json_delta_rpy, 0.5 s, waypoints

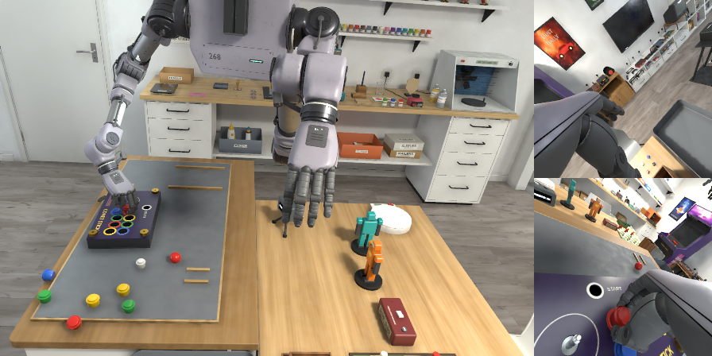R 161 -353 949, 3 2 -100, 45 89 4, 23, tips 15 29 124, 22 68 125, 5 66 125, -12 43 55, -28 40 51. L 589 256 1362, 0 0 -100, -100 0 0, 96, tips 15 12 123, 26 -105 124, 5 -106 125, -16 -106 122, -40 -102 103. Base. Camera 1173 296 1723, -86 -14 -48, -20 98 7

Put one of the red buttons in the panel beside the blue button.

{"right": {"position": {"x": -0.1, "y": -0.1, "z": 0.1}, "grip": 0.30, "thumb": {"thumb_x": -0.1, "thumb_y": -3.2, "thumb_z": 0.3}, "index": {"index_x": 0.1, "index_y": 3.3, "index_z": 0.1}, "middle": {"middle_x": 0.0, "middle_y": 3.2, "middle_z": 0.1}, "ring": {"ring_x": 0.1, "ring_y": 0.0, "ring_z": -0.1}, "little": {"little_x": 0.4, "little_y": -0.7, "little_z": 0.6}}, "base": {"forward": 0.0, "left": 0.1, "turn_left": 0.0}}
